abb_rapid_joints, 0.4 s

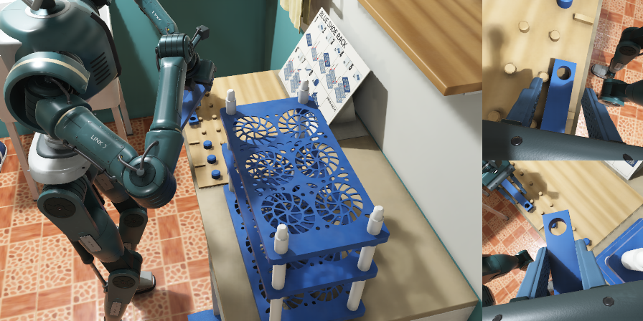R joints 75 48 -56 131 -91 79 13, 368 -66 367, 21 54 -82, 93 -37 0, 31. L joints 66 79 -110 114 -76 30 -65, 322 260 67, 10 -56 -82, -98 -19 1, 48. Torso joints 486. Base. Camera 390 -1112 1086, 5 73 -69, 100 -8 -1
T_ROB_R: MoveAbsJ [75.0,47.6,-56.2,131.1,-90.7,79.3,12.9], vmax, fine, tool0;
T_ROB_R: g_MoveTo 31.0;
T_ROB_L: MoveAbsJ [66.2,78.7,-110.0,113.9,-75.6,30.4,-65.2], vmax, fine, tool0;
T_ROB_L: g_MoveTo 48.3;
Set_torso [486.5];
Set_base [0.0,0.0,0.0];

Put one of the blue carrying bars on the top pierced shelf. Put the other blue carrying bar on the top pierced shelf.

T_ROB_R: MoveAbsJ [80.4,56.2,-49.2,125.0,-83.3,85.3,13.6], vmax, fine, tool0;
T_ROB_R: g_MoveTo 0.0;
T_ROB_L: MoveAbsJ [65.7,78.1,-110.0,113.1,-75.0,30.1,-66.3], vmax, fine, tool0;
Set_base [-0.2,0.1,0.0];
